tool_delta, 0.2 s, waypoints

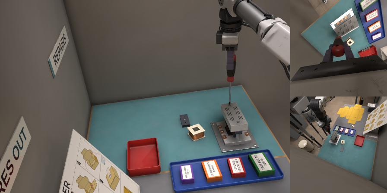R 226 511 965, 1 100 0, -28 1 -96, 31. Base. Camera 785, -7 53 84, 99 13 0

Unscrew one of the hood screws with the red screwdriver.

R499499502500499435491 B500500500
